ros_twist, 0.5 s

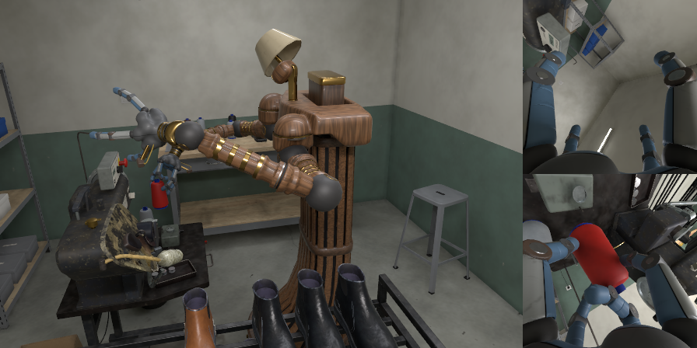R 694 -240 1045, 48 56 -68, 44 51 74, 39, tips 0 -85 179, 38 -1 182, 0 -26 113, -39 -1 182. L 662 439 1524, 75 -66 0, 66 75 -4, 195, tips 0 110 179, 110 0 179, 0 -110 179, -110 0 179. Base. Camera 376 1746 1823, -10 -93 -36, -99 12 -4

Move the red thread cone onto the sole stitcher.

right_twist: {linear: {x: 0.202, y: 0.028, z: 0.025}, angular: {x: -0.01, y: -0.01, z: -0.33}}
right_gripper: {position: 0.039}
right_thumb: {thumb_x: 0.000, thumb_y: 0.000, thumb_z: 0.000}
right_index: {index_x: 0.000, index_y: 0.000, index_z: 0.000}
right_middle: {middle_x: 0.000, middle_y: 0.000, middle_z: 0.000}
right_ring: {ring_x: 0.000, ring_y: 0.000, ring_z: 0.000}
left_twist: {linear: {x: 0.001, y: 0.001, z: 0.000}, angular: {x: 0.00, y: 0.00, z: 0.00}}
left_gripper: {position: 0.195}
left_thumb: {thumb_x: 0.000, thumb_y: 0.000, thumb_z: 0.000}
left_index: {index_x: 0.000, index_y: 0.000, index_z: 0.000}
left_middle: {middle_x: 0.000, middle_y: 0.000, middle_z: 0.000}
left_ring: {ring_x: 0.000, ring_y: 0.000, ring_z: 0.000}
cmd_vel: {linear: {x: 0.000, y: 0.000}, angular: {z: 0.000}}
